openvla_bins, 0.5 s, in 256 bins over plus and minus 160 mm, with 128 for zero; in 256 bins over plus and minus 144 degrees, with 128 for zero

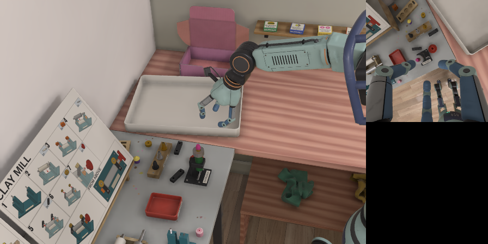R 97 -21 1438, -31 62 72, 92 2 38, 54, tips 0 -35 147, 30 18 147, -31 18 147. Base. Camera 1196, -7 -75 -66

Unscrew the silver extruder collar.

90 164 137 122 145 129 98 128 128 128 128 128 128 128 128 128 128 128 128
